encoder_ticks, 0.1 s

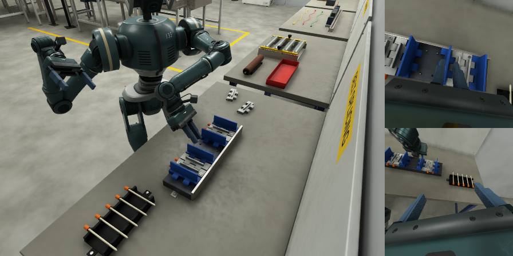R joints -5 45 71 143 -81 100 -27, 296 -359 307, 81 34 -48, 55 -72 43, 110. L joints 95 -5 -104 75 -119 92 113, 554 -28 132, 56 33 -76, 51 -86 0, 18. Torso joints 402. Base. Camera 1125 -359 707, -69 38 -62, 47 88 1
1988,2555,2859,3679,1124,3182,1746,110,3135,1995,862,2902,694,3098,3330,18,402,0,0,2048

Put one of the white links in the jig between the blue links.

1988,2553,2860,3678,1124,3182,1744,110,3134,1994,862,2903,694,3099,3331,18,402,-8,-17,2062
